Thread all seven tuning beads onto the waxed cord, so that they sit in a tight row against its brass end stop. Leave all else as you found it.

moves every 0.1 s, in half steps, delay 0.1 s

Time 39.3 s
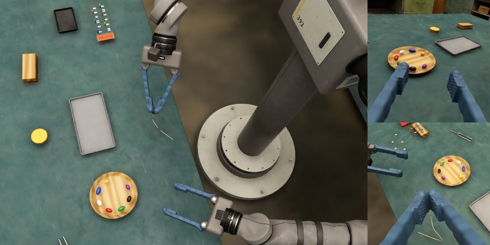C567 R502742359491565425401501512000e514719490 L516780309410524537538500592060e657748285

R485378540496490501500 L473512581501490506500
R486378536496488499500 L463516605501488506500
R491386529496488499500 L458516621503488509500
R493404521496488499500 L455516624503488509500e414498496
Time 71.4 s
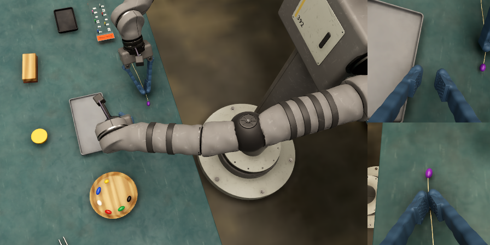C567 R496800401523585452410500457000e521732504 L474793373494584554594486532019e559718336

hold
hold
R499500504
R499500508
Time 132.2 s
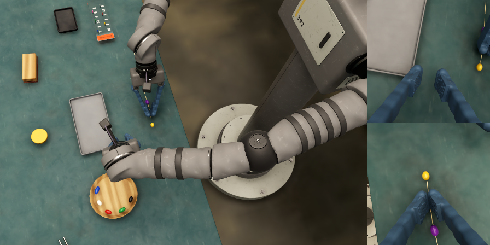C567 R501800381510588454403500477000e518733490 L480793355494584554594486532020e564717324

hold
hold
hold
hold
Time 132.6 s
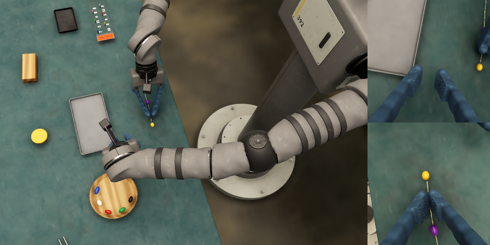C567 R501800381510589455403500477000e518733490 L480793355494584554594486532020e564717324

R500502500
hold
hold
hold
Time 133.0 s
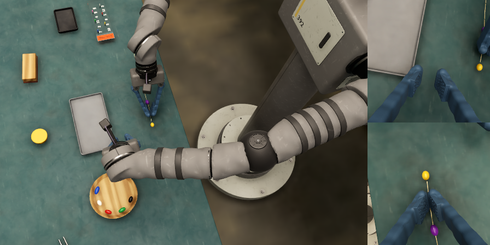C567 R501801381510589455403500477000e518733490 L480793355494584554594486532020e564717324

hold
R502500498
hold
R503500494
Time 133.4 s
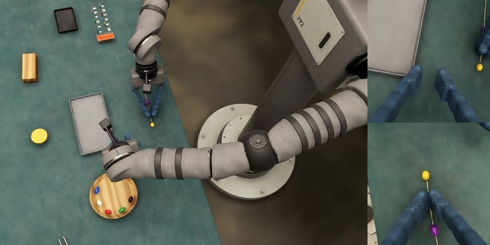C567 R501801381510589455403500477000e518733490 L480793355494584554594486532020e564717324

R501500492
R502500490
R502500490
hold
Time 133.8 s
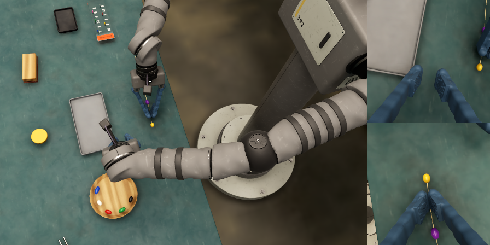C567 R501801380511589455403500477000e518733489 L480793355494584554594486532020e564717324

hold
hold
hold
hold
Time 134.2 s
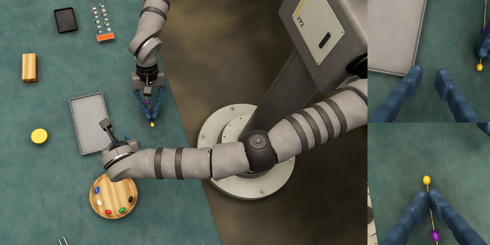C567 R501801379510589455403500477000e518733488 L480793355494584554594486532020e564717324

R501500496496500499500
R501500492490500498500
R505500485483500495500
R505498481479498495500
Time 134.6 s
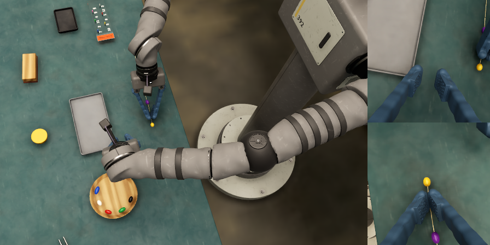C567 R502801378511587451403500477000e519735489 L480793355494584554594486532020e564717324

R504498476479498495500
R504500478484498497500
R503500480490500498500
R503502484
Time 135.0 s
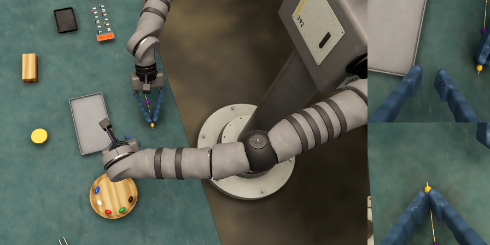C567 R502801375514581443403500476000e520739490 L480793355494584554594486532020e564717323

hold
hold
hold
hold
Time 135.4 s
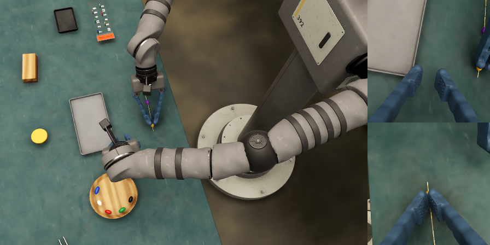C567 R503801373514581442403500477000e521740490 L480793355494584554594486532020e564717324

hold
hold
hold
R500500500500500500524 L498492498498492500497
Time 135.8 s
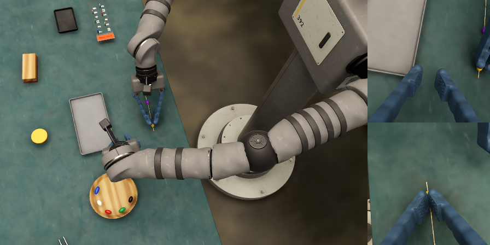C567 R503801373514581442403500476000e521740490 L480793355494584554594486532020e564717324

L499484492498482500500
L499474482496468499500
L499472469496460499500
R502498500 L498474461496454499500e544460428
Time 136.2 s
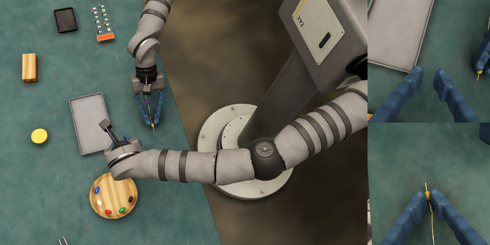C567 R502800373513580442403499477022e521739490 L479790352487585551588487546017e569713315

R506500499 L499480453498452500500
R506498489504500501500 L498486449498452500500
R505500479508502501500 L498490447496452499500
R506500473512504502500 L498494447496452499500
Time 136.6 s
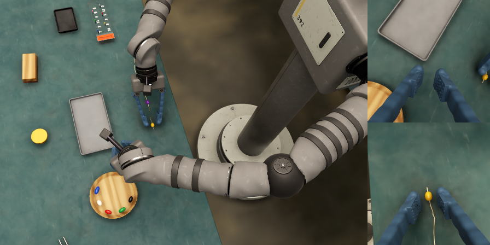C567 R503800373514581443403500476024e520739489 L479787345475586545574487566017e574709307

R504502474512504502500 L498496447496452499500
R503500482 L500498447496452499500
L500500447496452499500
L501502445494450499500
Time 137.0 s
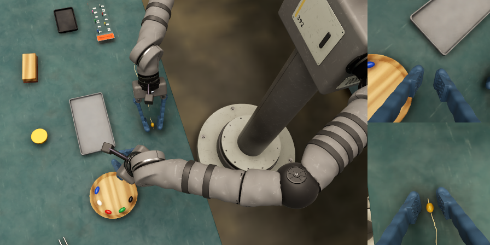C567 R504800369512584448402500478024e519737483 L479787336465587534553489584017e580704300

L501504445494450499500
L499506445494452499500
L500508447496452499500
L500508447496452499500
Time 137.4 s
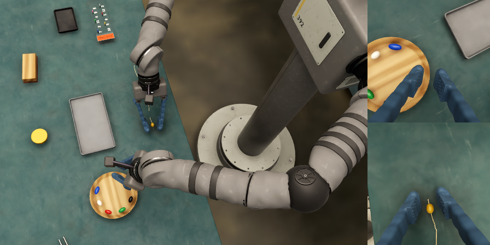C567 R504800369512584448402500478024e519737483 L479788326457588518524492597017e583699297

L501510445494450499500
L501508445494452499500
L500512447494452499500e495488507
L500512447494452499500e495498505
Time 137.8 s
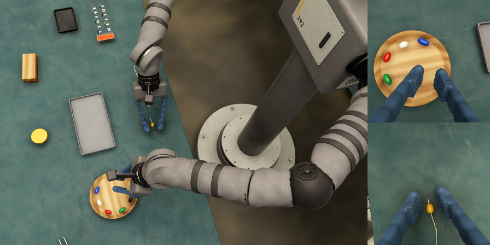C567 R504800369512584448402500478024e519737483 L479789318454589505500494600017e583695298

L502514448494450499500e495512503
L502514448494450499500
L502514448494450501500
L502514450494452501500
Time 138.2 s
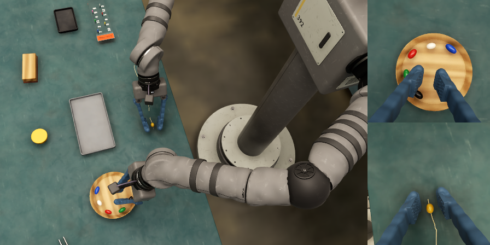C567 R504800369512584448402500478024e519737483 L480792308456589488469497595017e581696299

L501514456494452499500e484518514
L501512466496460499500
L502510476496470499500
hold
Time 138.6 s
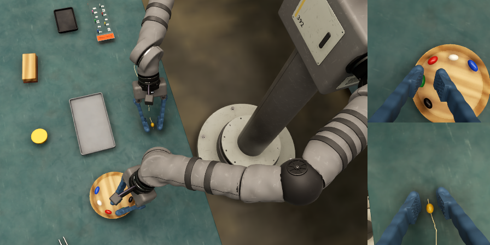C567 R504800369512584448402500478024e519737483 L480794302460588476447499585017e579699301

L501502494498492500500
hold
hold
hold
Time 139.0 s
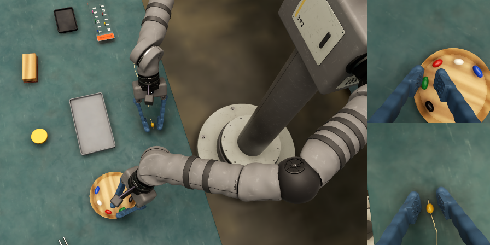C567 R504800369512584448402500478024e519737483 L480794301461588474444500583017e578699302

R502502500500500500497 L503500492498500498500
R502504500500500500484 L508500485494500497500
L513502480491500494500
R502502502 L515504480487502492500
L513508480485502490500
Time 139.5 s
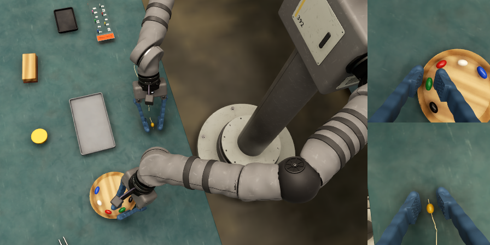C567 R504801369512584448402500478022e519737483 L481794299463588471444504583017e578699302

L511512482485500490500e488508512
R500500500500500500497 L508512487487500492500e490514511
L505514495491500494500e491518509
R500500498500500500497 L500508502e491514509
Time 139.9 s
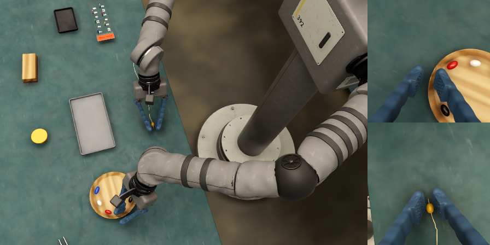C567 R504801369512584448402500478010e519737483 L483796296467588465445513583017e577699304

R500500500500500500497 L495506507
R499500506500498500497 L492502511
R496500513500496500497 L492502513
R493500521500494500497 L492502513
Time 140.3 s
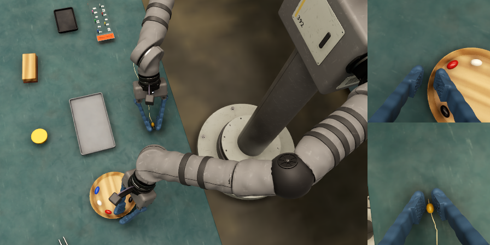C567 R504801369512584448403500478010e519737483 L482797297468587463445515582016e575701305

R492500527500494500497 L492502513500500498500
R491500531500492500497 L492504513
R491500533500492500497 L492502513
R489500533500490500497 L494496511
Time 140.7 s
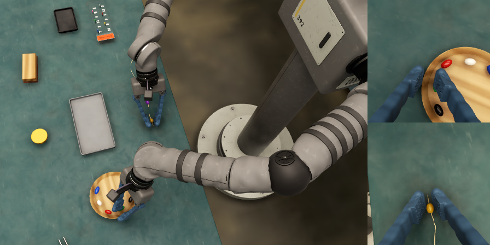C567 R502801374514585448403500474010e519736487 L481797299469587463445515582017e574701307

R491500533500492500497 L495490507
R491500529500492500497 L495484505507500505500
R492500523500494500514 L495486505516500511500
R496500513 L495490505520500515500
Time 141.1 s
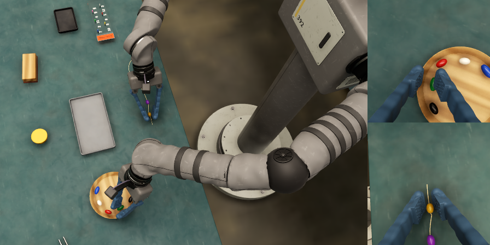C567 R501801379516585449405500470010e519736490 L480795301468588464445515582017e574701307

L495496507520500513500
L495498507515500510500
hold
R500496500
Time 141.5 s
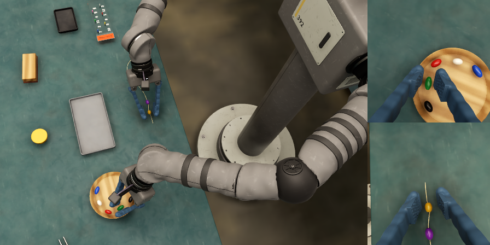C567 R500800380517584449405500468024e519735491 L479794302461588473444501583017e579702301

R500492500
R500490500
hold
hold
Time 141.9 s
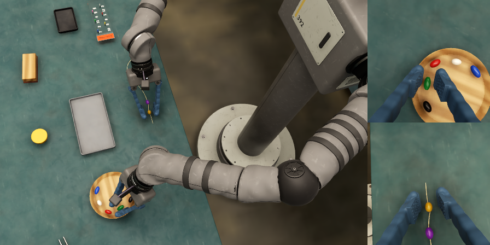C567 R500799380517585449405500468024e519735491 L479794302461588474444500583017e579702301

hold
R508510489512500504500 L500506502
R513518480521498507476 L497512506
R514518478 L495518505
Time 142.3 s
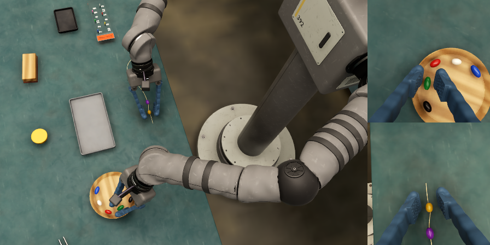C567 R501800380516586452405500468024e519734490 L479795302461588474444500583017e579702301

R506510487512498504500 L495520503
L498518502
L500516500500498500500
L500512500
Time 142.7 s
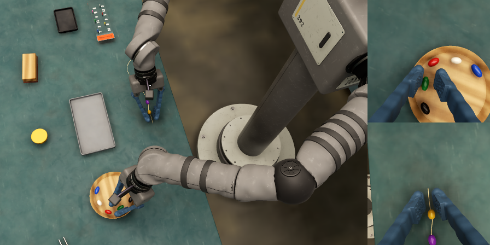C567 R502801378514590458406500467000e517732484 L479798303461588474444500583017e578704302

L498510502
L498508502
R501504496 L498508502
R504500487496500499500
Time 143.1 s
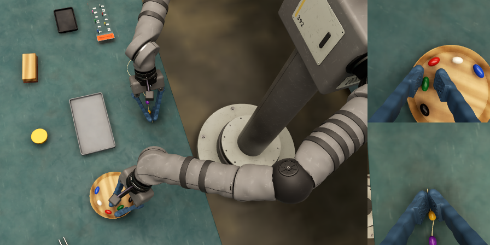C567 R502801378514590458406500467000e517732484 L479799303461588474444500583017e577705303

R508498475492498497500 L500506500500500500492
R511496467488498496500
R512496465488498496512
R510498475
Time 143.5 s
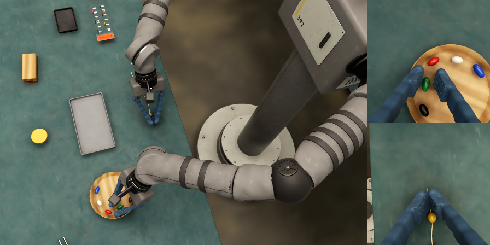C567 R504801373516587454406500466000e518734482 L478800303461588474444500583017e577706303

hold
hold
hold
L500500500500500500497
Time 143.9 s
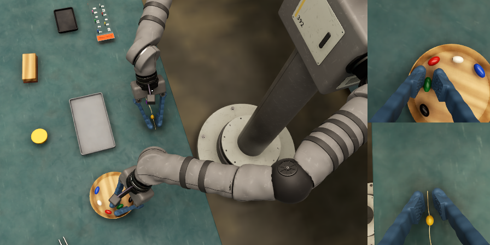C567 R505801371517587453406500466012e518735482 L479800303461588474444500583010e577706303

hold
R497498504
R497494506
R497492508
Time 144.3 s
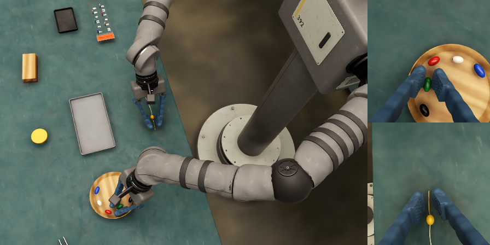C567 R504801372517587453406500466012e518734482 L479800303461588474444500583010e577706303

R496490510498500500522
R490494523496500499500
R483498532494500497500
R485500530494500497500
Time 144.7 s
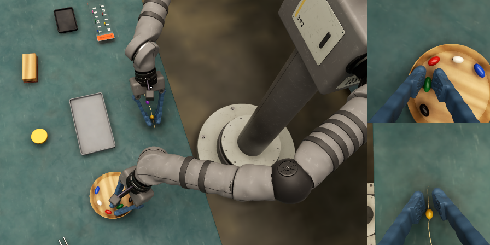C567 R503799375517586451406500466025e518734485 L479800303461588474444500583010e577706303

hold
hold
hold
hold
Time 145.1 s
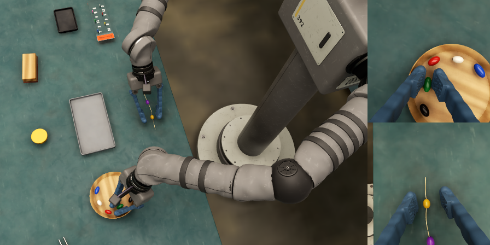C567 R502799377518585450406500466034e518735488 L479800303461588474444500583010e577706303

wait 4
L498498500
hold
hold
hold
R505502497485502495488 L502492502
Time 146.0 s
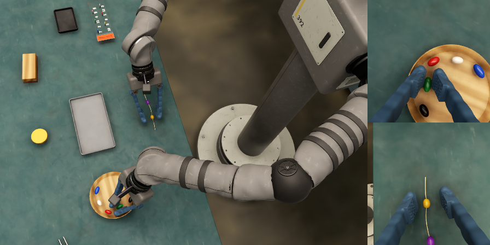C567 R502799377518585450406500466034e518735488 L478800303461588474444500583010e577706303

R509504493471506491500 L503482505500502500500
R509506493463508488500 L506470513500508500500
R509502493463508488500 L510462524500518502500
R505502495473506492485 L514462537500530502500
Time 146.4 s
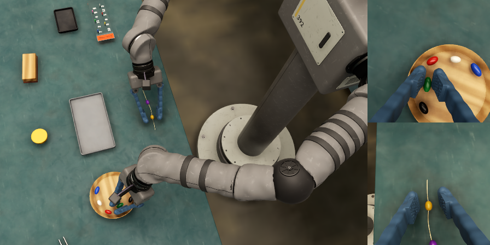C567 R503800376520576438405500469022e523742494 L479797304461588475446500584010e579703302

L519464548502540502500
L522470554502546502500
L523474556502548502500
R500500500500500500497 L525478559501548504500
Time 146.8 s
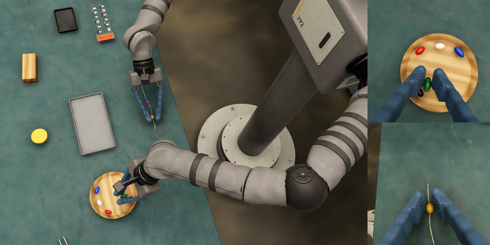C567 R503800376521569431404500471010e525745496 L482791311455588483463499593010e583699297

L525484561503548505500
L525486561503550505500e528490478
R500500502 L524488563504550503500
R496498512492498497500 L526490563502548502500
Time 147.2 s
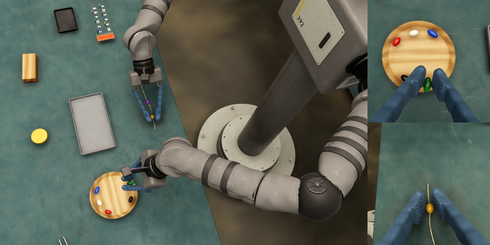C567 R503800376521569431404500471009e525745496 L486788322450587499494498600010e589697292

R495496521483496495500 L526494563502548502500
R492492525479496493500 L526496563502548502500
R494490523479496495500 L526498563502550502500
R496490513487498496500 L528500563504550503500
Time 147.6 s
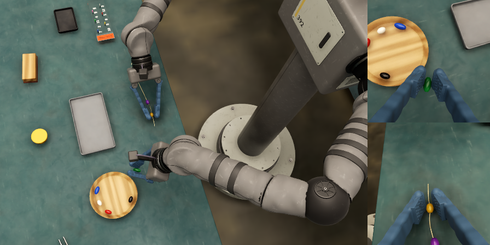C567 R503799379524562426405500469009e527748500 L490787332450586513521498598010e592697290

L528500563503548505500
L529502561503548505500
R500500500498500500500 L528504563501548504500
L526506563502550502500
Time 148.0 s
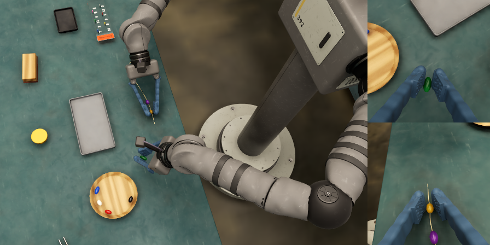C567 R502798380525559423405500468009e528749501 L495787343454584527548497588010e593699289

L526510563502550502500
L526510563504550503500
L527514561503548505500
L527516561501548504500
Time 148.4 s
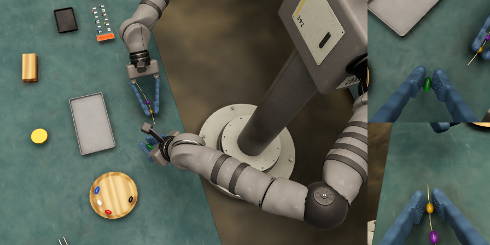C567 R502798380525558423405500469009e528749502 L499788352461584539568498573010e592702290

L525520559501548504500
L525526559502550502500
L522532554504548503500
L517534547502540502500
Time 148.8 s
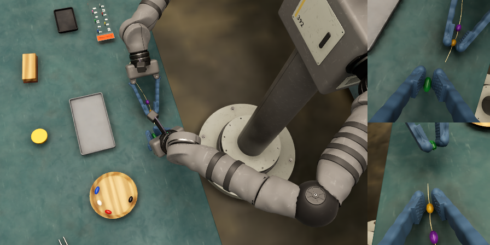C567 R502798380525558423405500469009e528749502 L504792363474583550588499548010e589709293

L512534536502530502500
L506530523
L504524513
L501520506
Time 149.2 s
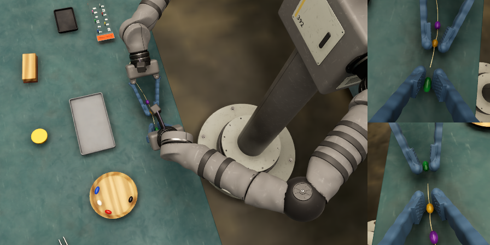C567 R502798380525558423405500469009e528749502 L506797369481582554594499533010e586714296

L500518502
L500516500
L500512500500500502510
hold
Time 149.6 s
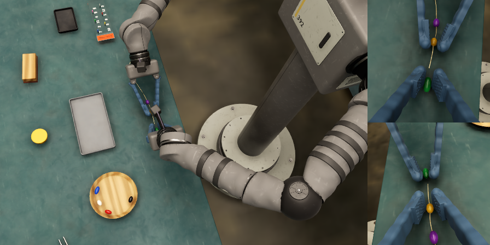C567 R502798380525558423405500469009e528749502 L506800370481582554594499533010e585716296

hold
hold
hold
hold
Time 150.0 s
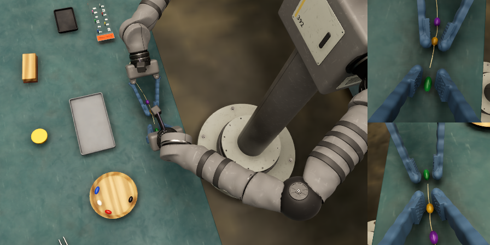C567 R502798380525558423405500469009e528749502 L506800370481582554594500533020e586716296

hold
L502500500
L502498500
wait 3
L497494504506500501497
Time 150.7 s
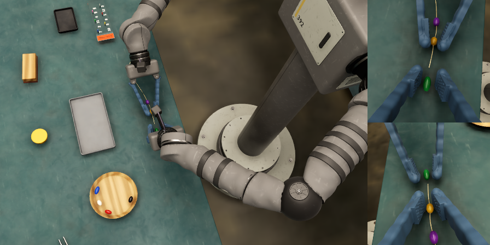C567 R502798380525558423405500469009e528749502 L506800370481582554594500533020e586716296

L497490508513502504500
L493490515523502508500
L493492521531502509500
L490498525535502512500
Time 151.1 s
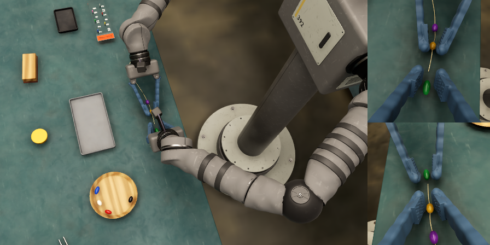C567 R502798380525558423405500469009e528749502 L505799372479575563595500532017e588721295

L490500525537502512500
L491504519531502511500
L494504513523500508500
L497502508513500506500
